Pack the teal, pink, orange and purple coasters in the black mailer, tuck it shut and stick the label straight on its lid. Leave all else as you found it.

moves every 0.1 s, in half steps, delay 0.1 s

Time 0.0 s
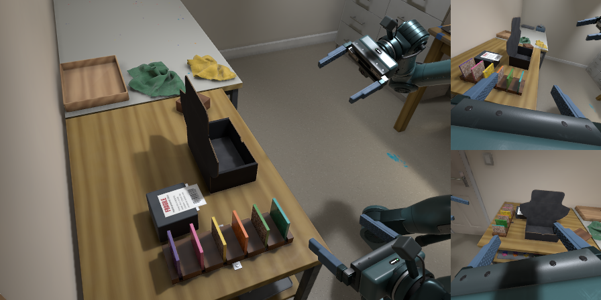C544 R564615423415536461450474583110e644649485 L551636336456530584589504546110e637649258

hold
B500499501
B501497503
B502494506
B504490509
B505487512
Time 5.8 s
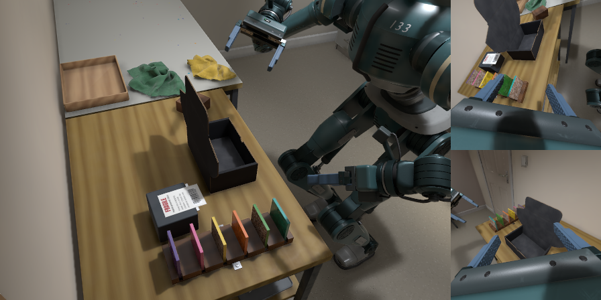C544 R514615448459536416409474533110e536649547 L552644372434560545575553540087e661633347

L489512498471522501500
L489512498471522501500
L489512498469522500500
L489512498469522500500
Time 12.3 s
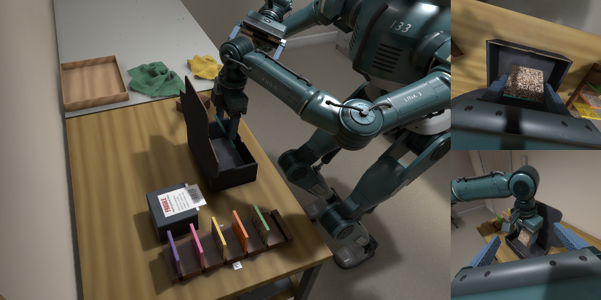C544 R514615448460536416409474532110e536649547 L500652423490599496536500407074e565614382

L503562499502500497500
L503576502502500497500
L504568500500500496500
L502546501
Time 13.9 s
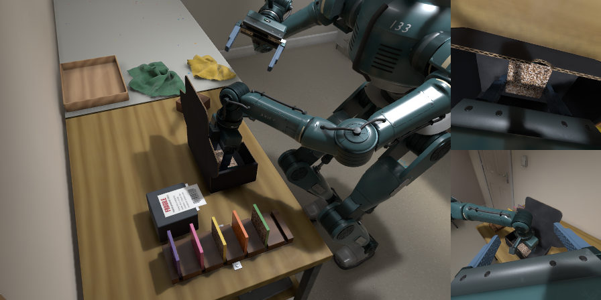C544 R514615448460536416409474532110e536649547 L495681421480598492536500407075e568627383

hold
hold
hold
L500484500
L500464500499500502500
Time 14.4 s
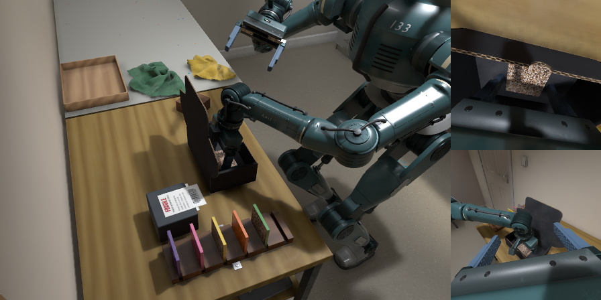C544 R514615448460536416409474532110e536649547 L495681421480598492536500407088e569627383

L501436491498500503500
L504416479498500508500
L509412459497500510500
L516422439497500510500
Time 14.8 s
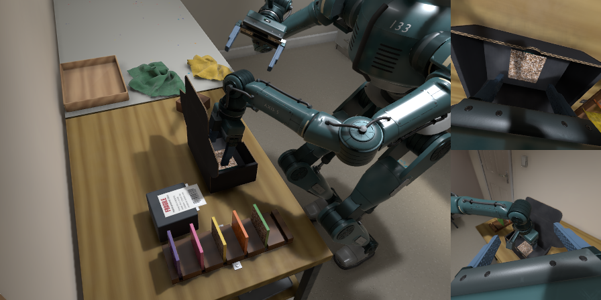C544 R514615448460536416409474532110e536649547 L496671420478597491536500407088e569622379

L522444422497500510500e536472433
L525464410497500510500
L526482403497500510500
L527494402495498509500
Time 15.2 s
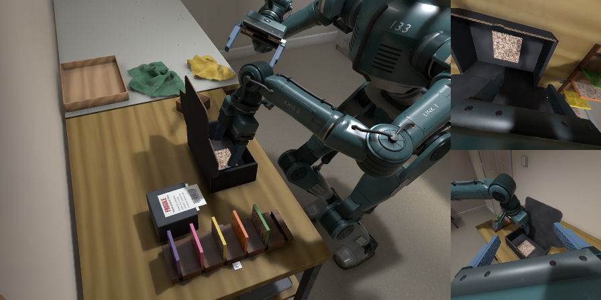C544 R514615448460536416409474532110e536649547 L500656406470595489536500407088e577617365

L525504401494498510500
L525508401495500511500
L525514401495500511500
L523514401495500511500e571498457
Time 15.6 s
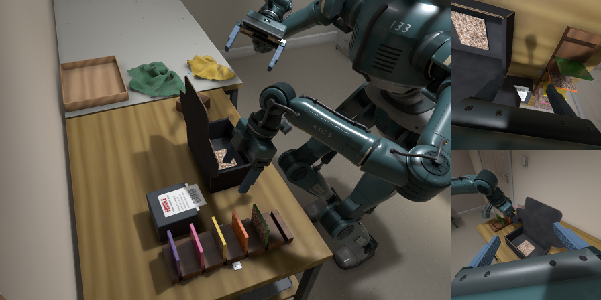C544 R514615448460536416409474532110e536649547 L506655381462591485536500407088e591618352

L519514411497500510500
L517512426498500508500
L511510448497500505500
L505504468498500503500
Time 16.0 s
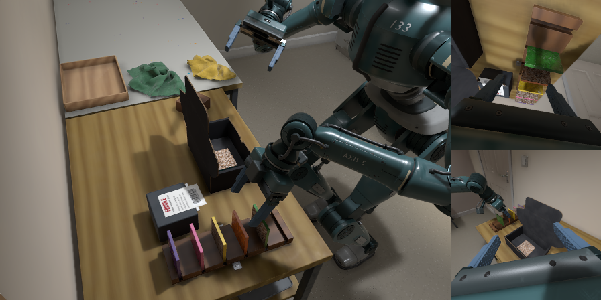C544 R514615448460536416409474532110e536649547 L510658362455588483536500407088e605618344

L504502486499500502500
hold
hold
L499500502
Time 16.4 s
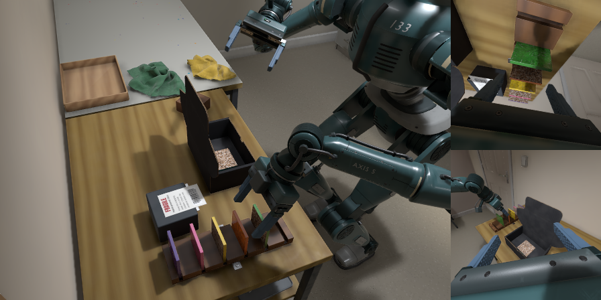C544 R514615448460536416409474532110e536649547 L511659358453587482536500407088e608618343

hold
hold
L494522499
L490542497
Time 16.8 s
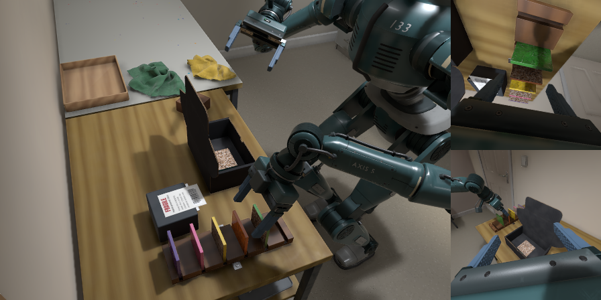C544 R514615448459536416409474532110e536649547 L511659358453587482536500407088e608618343

L490552497
L490546497499498502482
L494528499
L497512501
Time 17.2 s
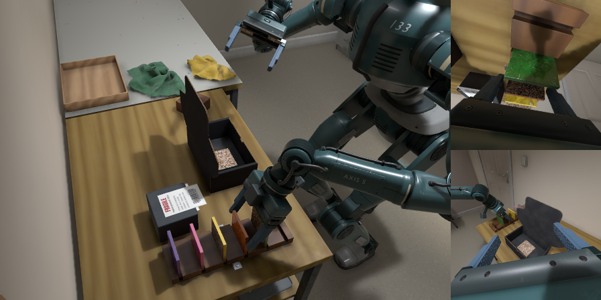C544 R514615448459536416409474532110e536649547 L509670357453586481537500407084e606622345

L500502500
hold
hold
L500502500500500500494
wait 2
L500484500
L500466500501500498500
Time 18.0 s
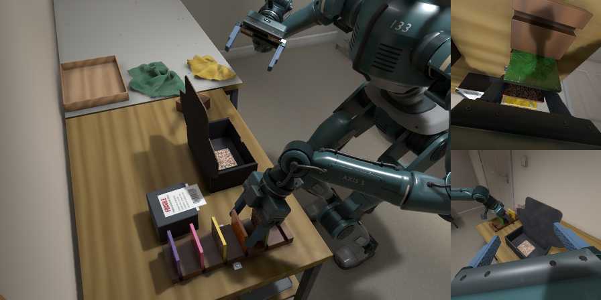C544 R514615448460536416409474532110e536649547 L509670357453586481537500407074e606623345

L499446502502500497500
L501438510503500490500e481470500
L497434536506500483500e459462510
L494436564510500476500
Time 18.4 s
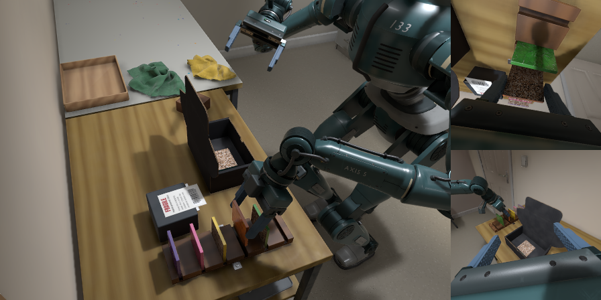C544 R514615448460536416409474532110e536649547 L509662357455588482537500407074e604619345

L490446585511500474500
L488460596509502477500
L487476602507502481500
L485486606507500485500
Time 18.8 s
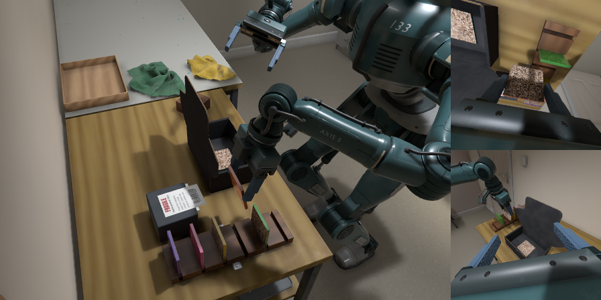C544 R514615448459536416409474533110e536649547 L507649375473596490536500407074e590613352

L486498608506500487500
L484504607505500489500e442492561
L485510606503500490500e449492560
L486514604505500491500
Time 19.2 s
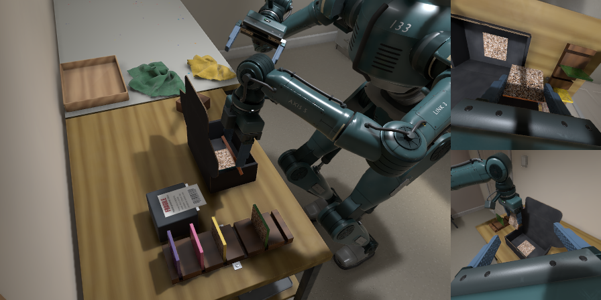C544 R514615448459536416409474533110e536649547 L504648398484598493536500407074e576611364

L486516592504500493500
L487514579503500495500
L492510556502500497500
L495506535
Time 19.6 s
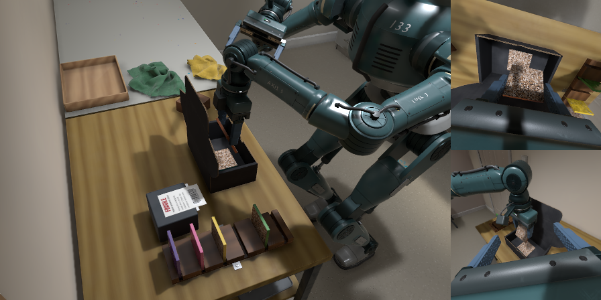C544 R514615448459536416409474533110e536649547 L501650417489599496536500407074e567612378

L498504515501500498500
hold
hold
L500498500
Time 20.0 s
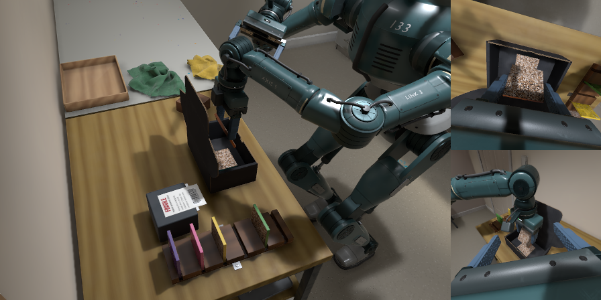C544 R514615448460536416409474532110e536649547 L501652423491600497536500407074e565612382

L500500500500500500509
L499514502
L499532502
L502556501501500498500
L503570499502500497500
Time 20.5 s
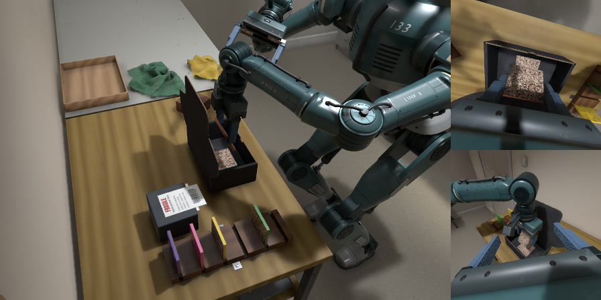C544 R514615448460536416409474532110e536649547 L500657424491600497536500407075e565614382

L502562501
L499542502501500498500
L494526499
L487518494
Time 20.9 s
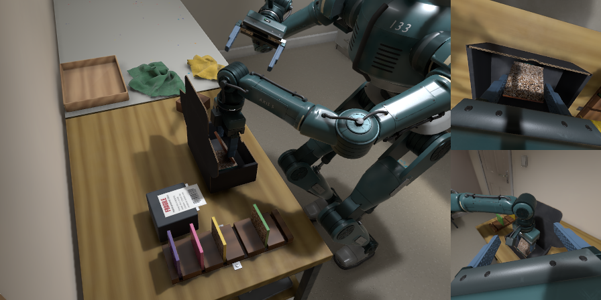C544 R514615448459536416409474532110e536649547 L500669424493600498536500407075e566620383

L482514491498500503500
L479516492496500507500
L479522492497500510500
L484526495495500511500
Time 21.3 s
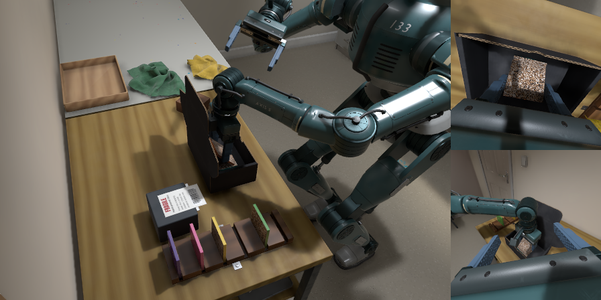C544 R514615448459536416409473532110e536649547 L496672422490599496536500407075e566621385

L490528497495500511500e508508491
L497528498495500511500
L498522499495500511500
L502514501497500510513
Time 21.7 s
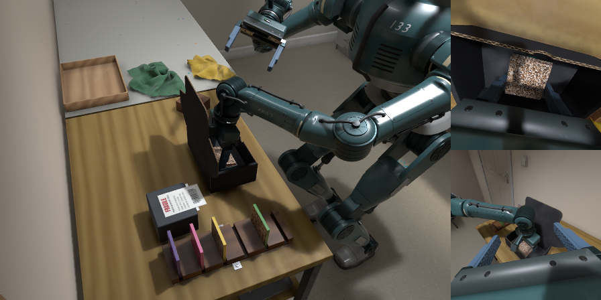C544 R514615448460536416409474532110e536649547 L494677421483598493536500407075e567623384

L502506501
hold
hold
hold
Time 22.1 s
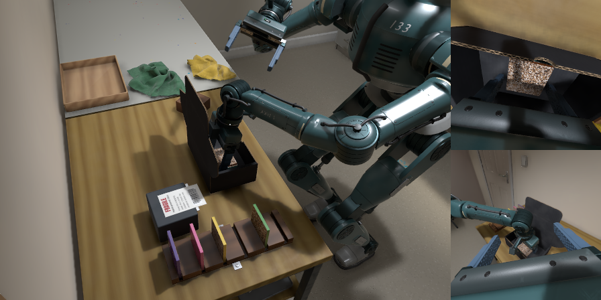C544 R514615448459536416409474532110e536649547 L495679421479597492536500407088e568625383

hold
L500482500
L501460498
L506432487498500503500
L510414471498500508500
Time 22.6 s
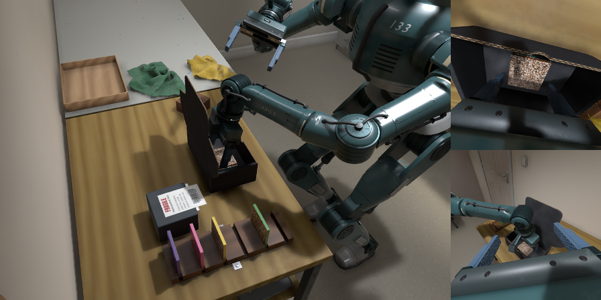C544 R514615448460536416409474532110e536649547 L495673421479597492536500407088e567623382

L521418450498500508500
L529432429498500508500e535468430
L536452414496500507500
L537468405496500507500
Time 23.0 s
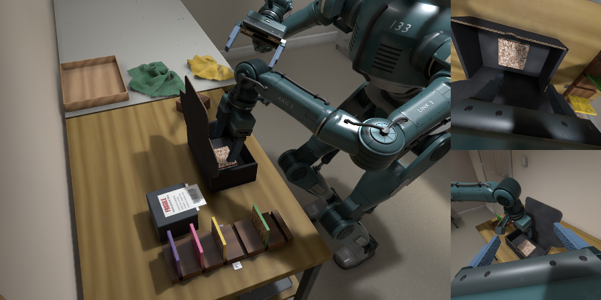C544 R514615448460536416409474532110e536649547 L500657408472595489536500407088e572616370

L535484400498500508500
L532496398498500508500
L522504394496500507500
L512508392496500507500e563496454
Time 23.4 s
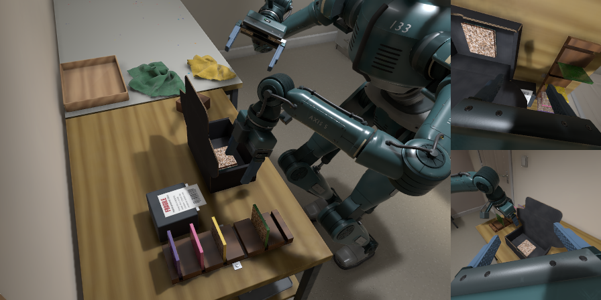C544 R514615448460536416409474532110e536649547 L507653389467594488536500407088e586615355

L493510395497500510500
L474510397497500510500
L452512405495500509500
L436510417495500509500
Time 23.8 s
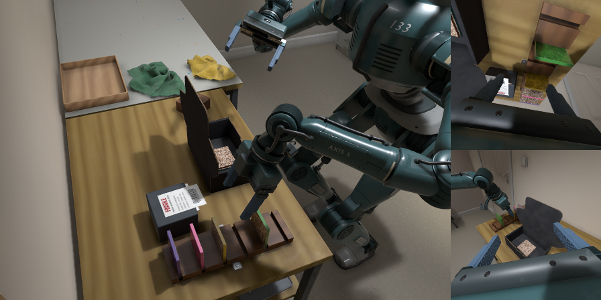C544 R514615448460536416409474532110e536649547 L504656364460591485536500407088e597615348

L430512434497500510500
L432512450497500510500
L450510467496500507500
L468506483497500505500
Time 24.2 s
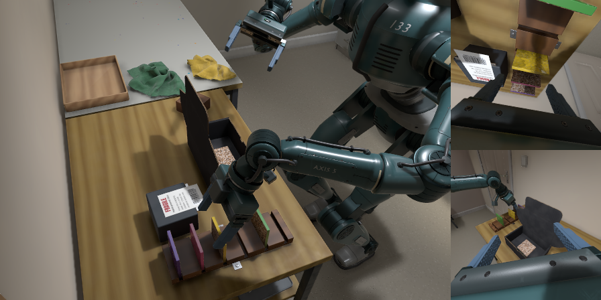C544 R514615448459536416409474533110e536649547 L490658350455588483536500407088e591616352

L484502495
hold
L499500502
hold
L500504500
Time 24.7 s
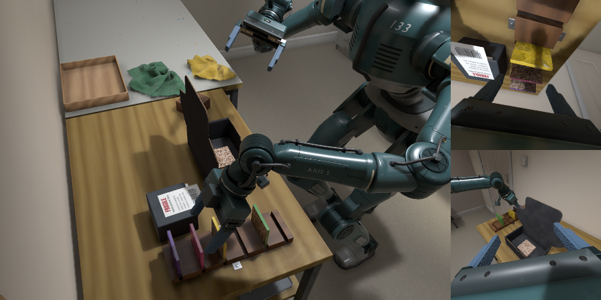C544 R514615448459536416409474532110e536649547 L487659348453587482536500407088e588616354

L496522500
L492540498500498500500e490508508
L490550497
L491544495500498500482
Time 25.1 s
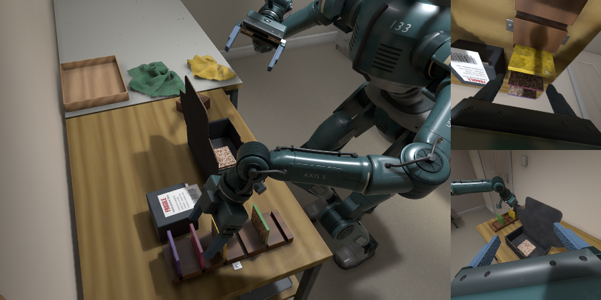C544 R514615448460536416409474532110e536649547 L486665348454587482536500407088e587618355

L496530500
L499512502
L500502500
hold
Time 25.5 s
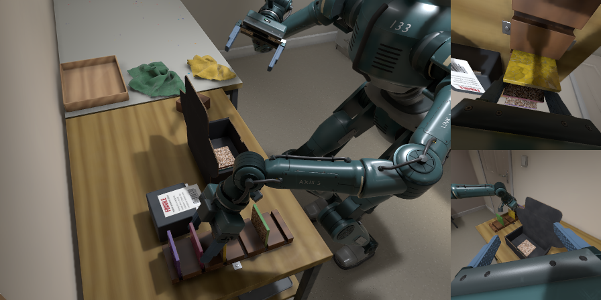C544 R514615448459536416409474532110e536649547 L485670348454587481537500407075e586620357

hold
L500502500500500500494
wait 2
L500484500
L502464501
L503434502501500498500
L512416507503500495500
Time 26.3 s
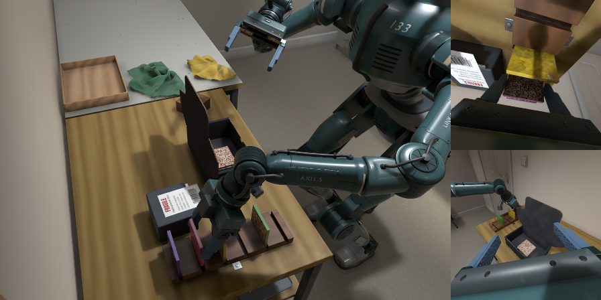C544 R514615448460536416409474532110e536649547 L486665348454587481537500407074e586619356

L524408522505500491500
L541414537506500487500
L551426550506500487500e515464483
L557436560506500487500e517468484
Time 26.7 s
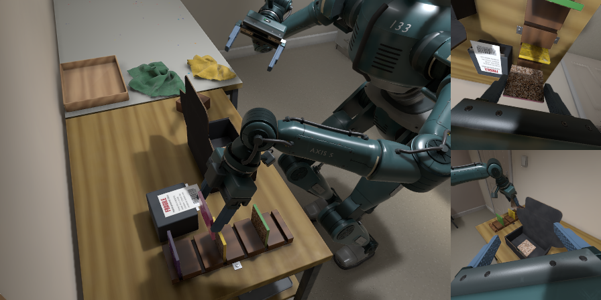C544 R514615448460536416409474532110e536649547 L492646354460590485537500407074e587611353

L557452572506500487500e508476491
L552464583507500485500e501482498
L542482593507500485500
L528498601507500485500
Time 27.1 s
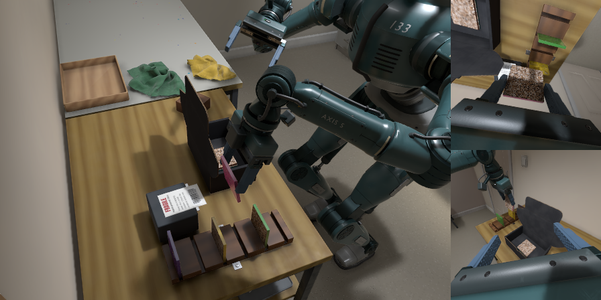C544 R514615448460536416409474532110e536649547 L504636370469594488537500407074e589605351

L513514606507502485500
L502524604506502487500
L493530601505500489500
L486532599505500489500
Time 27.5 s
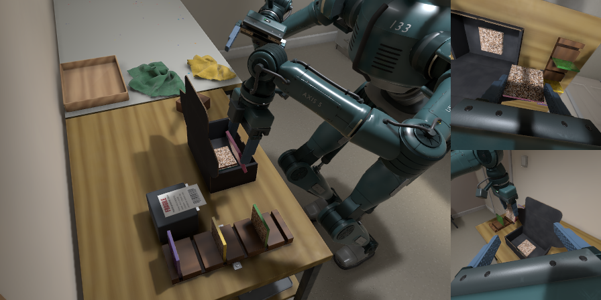C544 R514615448459536416409474532110e536649547 L507640392479597492536500407074e581606358

L483534597505500489500e452506560
L481536594503500490500
L481532585504500493500
L484528572504500493500
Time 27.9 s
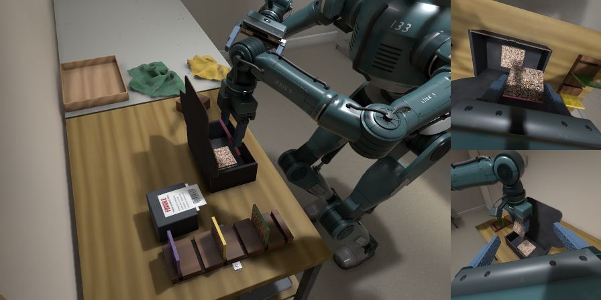C544 R514615448459536416409474533110e536649547 L503647413487599495536500407074e570608371

L489520549
L494512529501502498500
L497504512
hold
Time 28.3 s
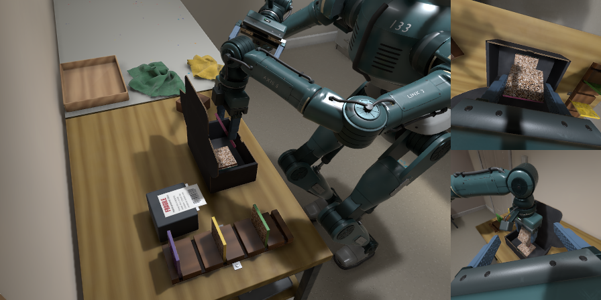C544 R514615448459536416409474532110e536649547 L501651423490599497536500407074e566610380

hold
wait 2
L500514500501498498509
L499530502
L500552504499500497500
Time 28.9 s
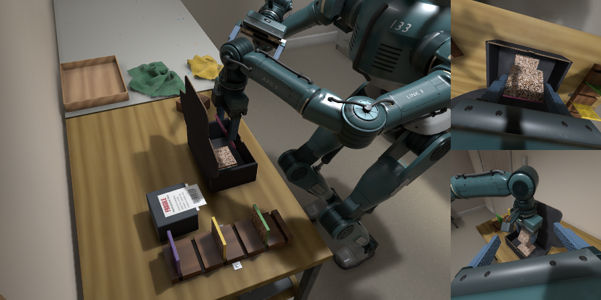C544 R514615448459536416409474532110e536649547 L501653423491600497536501407075e565611381

L500566504500500496500
L501558503
L499540502501500498500
L494524499
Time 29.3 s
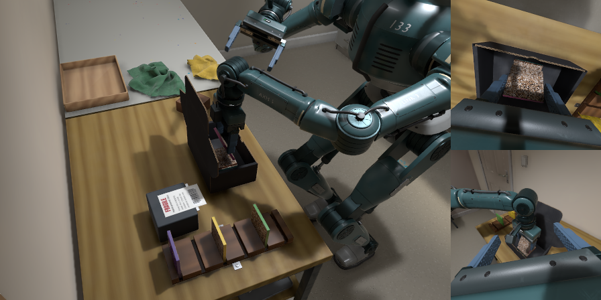C544 R514615448460536416409474532110e536649547 L500666424493600497536500407075e566617383

L487516494
L481514493498500503500
L479518492496500507500
L481524493497500510500
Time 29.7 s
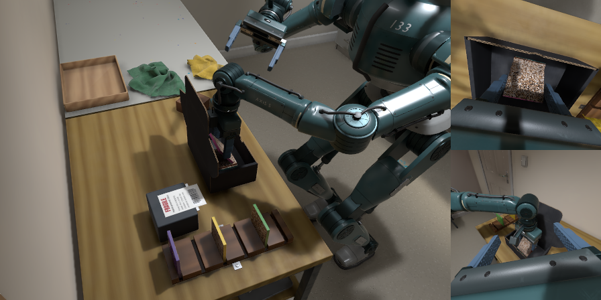C544 R514615448459536416409473532110e536649547 L497669423492600497537500407075e565619385

L485526493495500511500e503506495
L491528495495500511500
L495528497495500511500
L500522500497500510500
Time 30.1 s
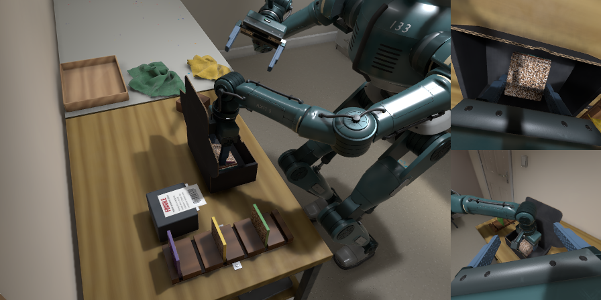C544 R514615448460536416409474532110e536649547 L494675422484599494536500407075e566620384

L502514501498500508514
L502506501499500506500
L502502501499500502500
L500500500
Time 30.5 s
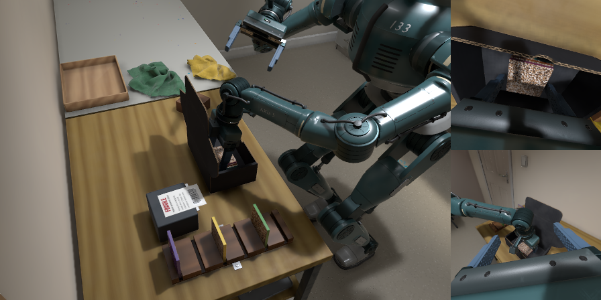C544 R514615448460536416409474532110e536649547 L495678422479597492536500407089e567623382

hold
hold
L500482500
L501460498499500502500
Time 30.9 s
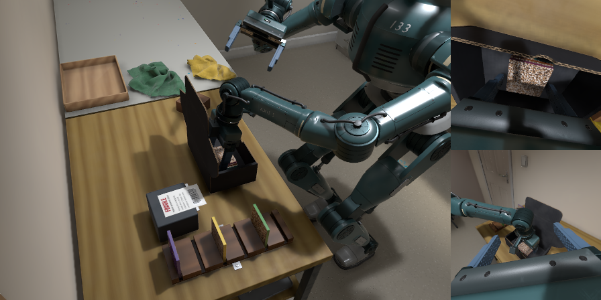C544 R514615448460536416409474532110e536649547 L495678422479598492537500407089e567623383

L505434484498500503500
L513418468499500506500
L524424445498500508500e525464440
L532440424498500508500e540470426
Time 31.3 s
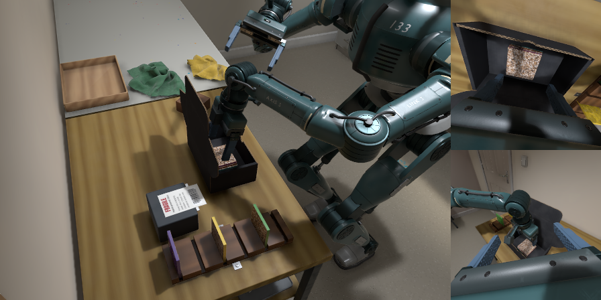C544 R514615448460536416409474532110e536649547 L497662417476597491536500407089e568617378

L536458410497500505500e550482425
L538474403497500505500e558490428
L535484400497500505500e566494430
L532494398499500506500e565498439
